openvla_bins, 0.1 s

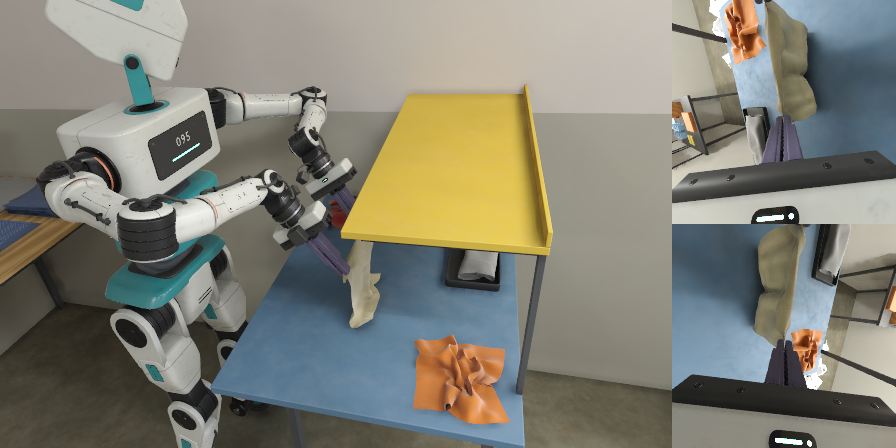R 15 103 1090, 63 70 34, 74 -42 -52, 2. L 69 -2 1254, 58 78 21, -74 42 53, 2. Base. Camera 841, -9 -85 -52

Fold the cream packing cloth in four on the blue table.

119 135 136 129 124 135 0 119 135 135 131 123 134 0 128 128 128
